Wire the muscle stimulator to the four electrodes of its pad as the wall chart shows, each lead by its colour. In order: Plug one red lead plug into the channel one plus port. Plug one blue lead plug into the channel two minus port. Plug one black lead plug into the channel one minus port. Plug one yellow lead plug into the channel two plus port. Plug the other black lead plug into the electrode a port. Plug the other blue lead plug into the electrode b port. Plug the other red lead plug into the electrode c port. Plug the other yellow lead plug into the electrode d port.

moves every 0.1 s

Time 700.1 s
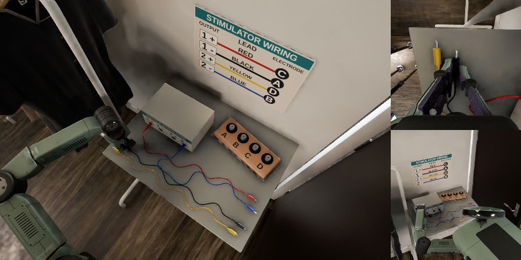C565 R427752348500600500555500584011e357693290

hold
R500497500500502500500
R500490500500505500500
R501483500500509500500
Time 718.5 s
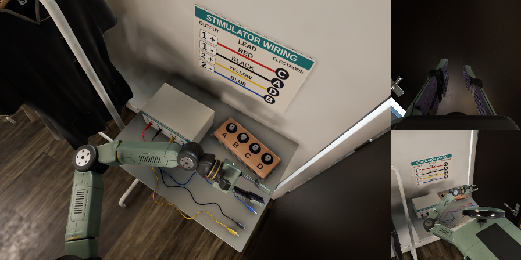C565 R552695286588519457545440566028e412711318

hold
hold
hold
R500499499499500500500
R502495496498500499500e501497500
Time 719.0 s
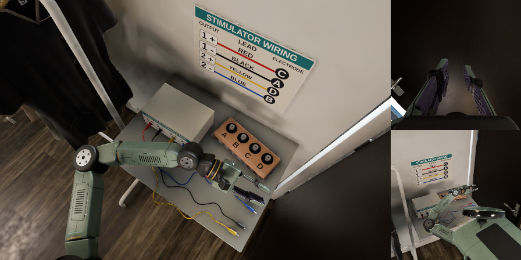C565 R552695285588518456545440566028e412711318

R504490491495501498500e503496500
R506485486493501497500e505495500
R507481484490501497500e507496500
R509476481487502496500e509494500
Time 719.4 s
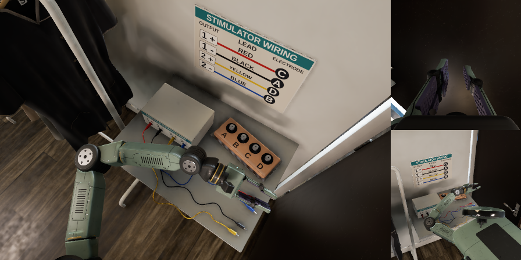C565 R554688280588509453544446572028e414709318

R510472479484502495500e513491499
R512469478481501495500e513492499
R513468478479500497500e517490498
R515468480477499498500e518491498
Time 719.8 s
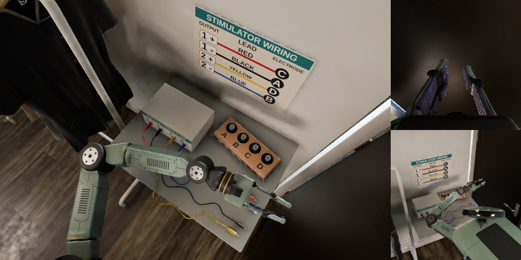C565 R560675271587491452542466584028e420705317

R517470483475497499500e520490497
R519475485474496501500
R521479487473495504500
R522486490473493507500e522486494
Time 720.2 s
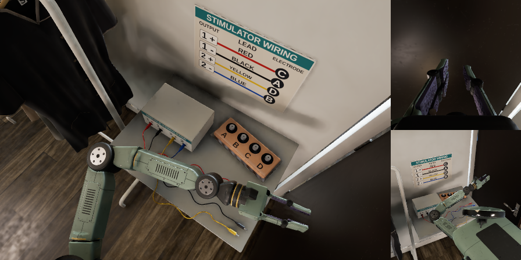C565 R567666265590479462538496592028e428700316

R523496492473491510500e523487493
R524508492473490514500e523486492
R523519491475489517500e523485491
R519530489477489521500e523485490
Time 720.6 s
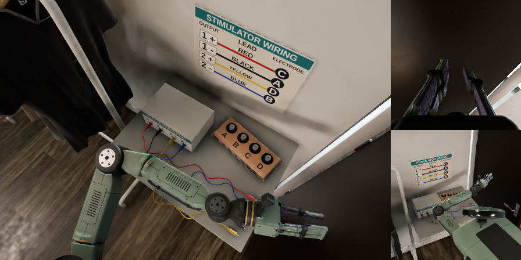C565 R578670261598488484520541589028e438694313

R514540487480489524500e522484489
R508548485481488527500e521483488
R503555492478485529500e520485488
R499561509468479531500e518493491
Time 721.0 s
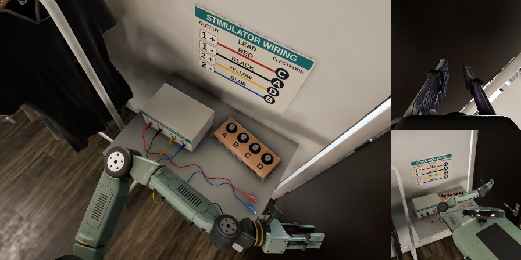C565 R581690258597523501483568571028e447689308

R494564528457471531500e516501494
R487566534451465531500e513507497
R478563527453463530500e513509497
R471557516459464529500e512508497
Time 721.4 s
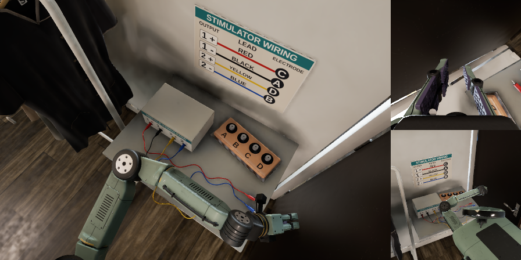C565 R574717269573567513433574497028e452691307

R466551506465465529500
R464542501471468528500
R462537498476470528500
R463530499482474526500
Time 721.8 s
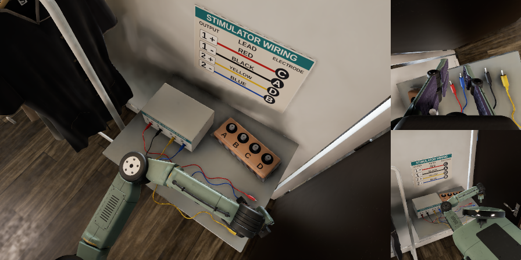C565 R559734269537593506426534442028e457695306

R465525500488476524500
R467520501492479522500
R472514502495483519500e506497496
R478509502497488515500
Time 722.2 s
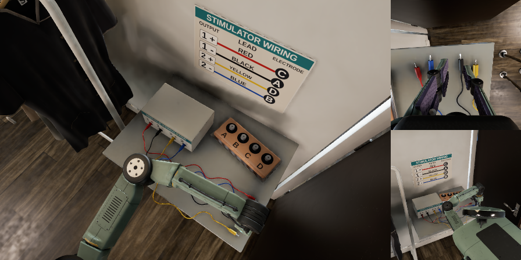C565 R546741270508600501440506420028e459696305

R484506502498491511500
R491503500499495506500
R497501500
R500500500500499501500
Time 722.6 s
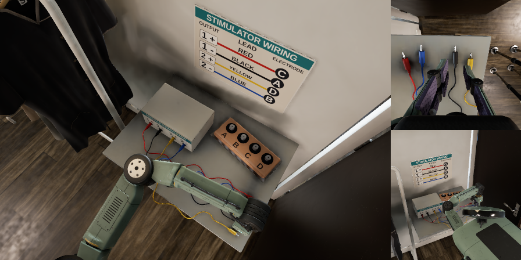C565 R542742270500600500445500417028e460696304

hold
hold
R501510501
R501520501
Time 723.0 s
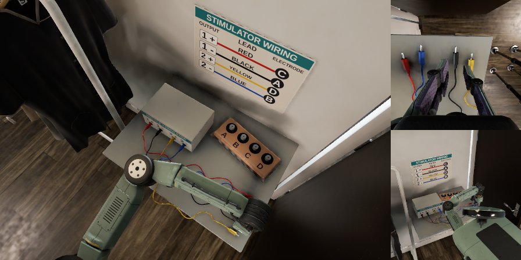C565 R543745270500600500445500416028e460696304

R501524501500501500500
R501519501
R500512500
R500508500
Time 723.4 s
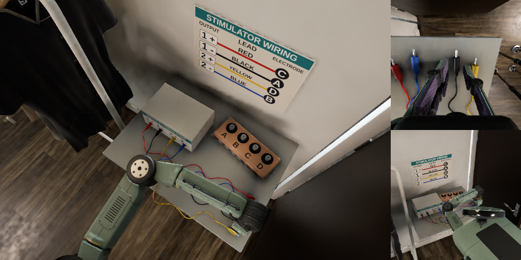C565 R543752270500600500444500417028e460701305

Re499498500
hold
hold
hold
R500500500500500500472
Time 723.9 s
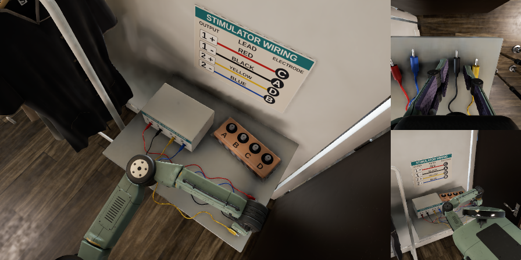C565 R543752270500600500444500417028e460700305

hold
hold
hold
hold
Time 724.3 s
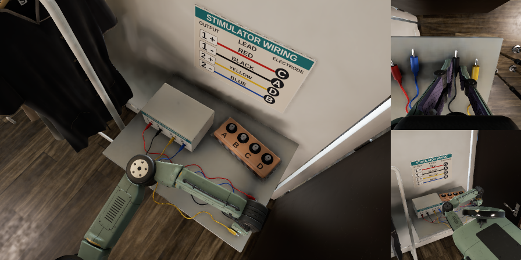C565 R543752270500600500444500417012e460700305

hold
hold
hold
R500498500
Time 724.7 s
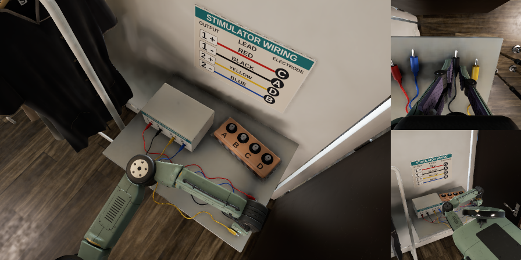C565 R543752270500600500444500417011e460700305

R499490502502502500500
R499481505505504500500
R498475511510507501500
R496475516514510501500
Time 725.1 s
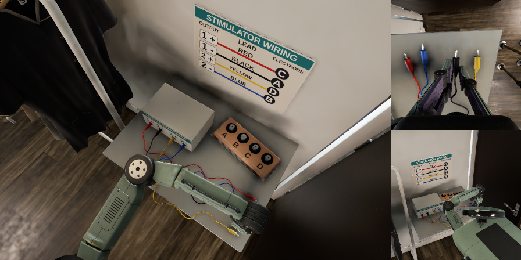C565 R542745273500600510438507422011e460696304

R494476522516512501500e495473494
R493480525515512502500
R493482529515512502500
R493486530515511501500
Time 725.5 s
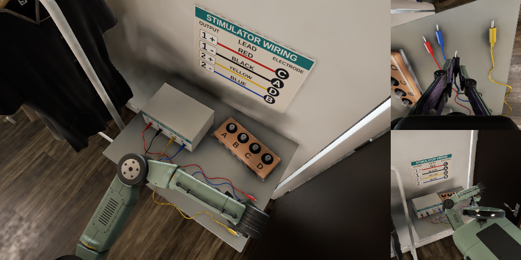C565 R539736284501595531426521437011e458687303

R492487531516512501500
R492489531516512501500
R493491532516512502500e482484501
R493492532516512502500e481486502
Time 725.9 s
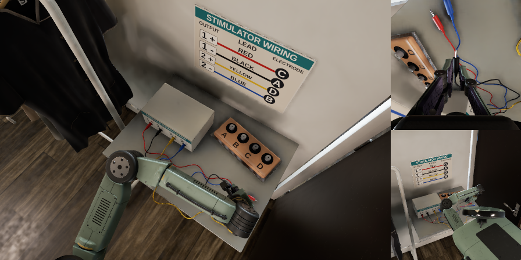C565 R536733295505587548417531454011e451681303

R492493531515512501500e481494505
R492494532515512501500e480506511
R492495533515512501500e479506510
R492495532516511501500e478507510
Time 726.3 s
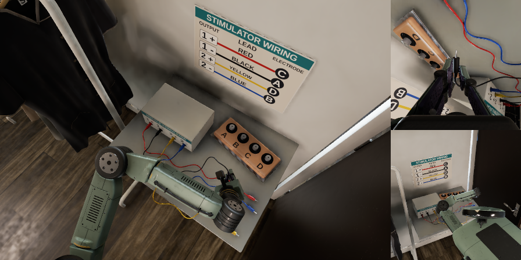C565 R533730310515573566410537479011e442681307

R492495531516511501500e477510511
R493495532515512501500e475508510
R494495532515512501500e473512511
R493495532516512501500e472512510
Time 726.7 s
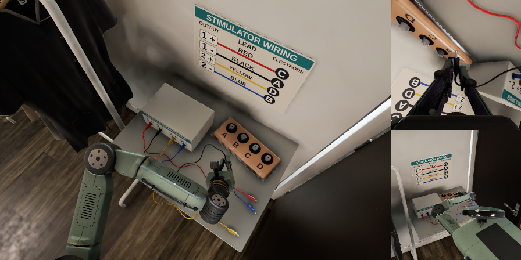C565 R530728323526558577407537503011e432685311

R494497532516512501500e471512509
R494496532515512501500e469516509
R494497533515512501500e468515507
R496496532515512501500
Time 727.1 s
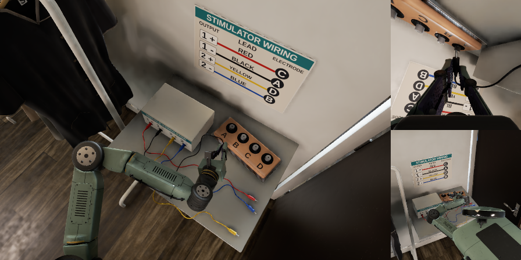C565 R527726337538541583409532526011e420691314

R497497532516512501500
R498497532516512501500
R500499532515512501500
R504500532515512501500
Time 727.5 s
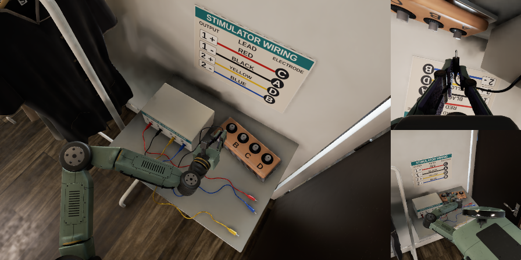C565 R527725350551524582415522547011e409692314

R511503530515513501500
R517506526516513501500
R521508523515512501500
R522509520514512501500
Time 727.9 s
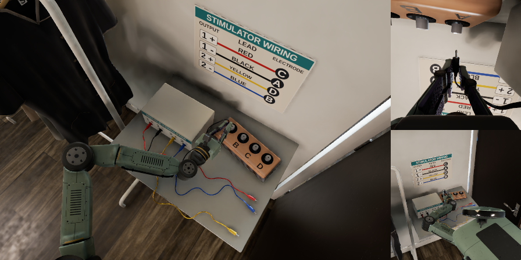C565 R534727361565508576424508564011e406699315

R520510518512510501500
R516510514509508500500
R510506508505504500500
hold
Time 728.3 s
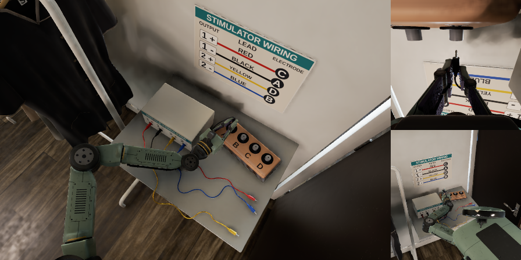C565 R539730365572500570430500572011e408707317

hold
hold
R501500500500496500500
R501500500500492500500
R502500499500490500500e519494500
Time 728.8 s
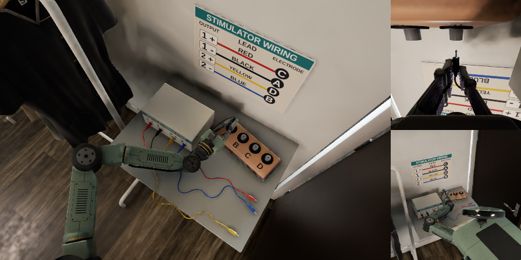C565 R539730365568500574426500568011e411706317

R501500499500490500500
R501500499500493500500
R500500500
hold
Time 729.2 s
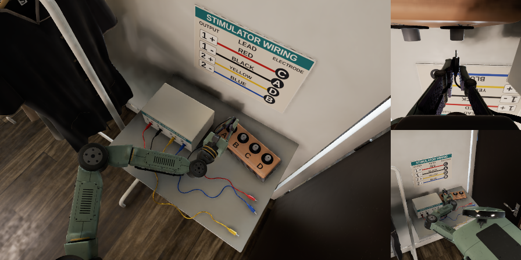C565 R540730365560500580420500560011e416705317

hold
R500503500
R500507501
R500509501
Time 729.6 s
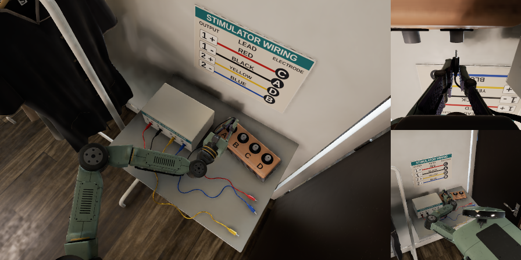C565 R540732365560500580420500560011e416706317

R500508500
R500507500
R500507500
R500509500
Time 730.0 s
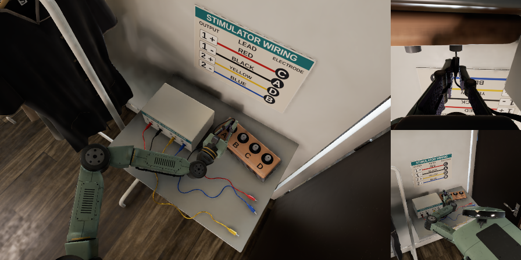C565 R540735365560500580420500560011e416708318

R500512500
R500516500
R500517500
R500516500
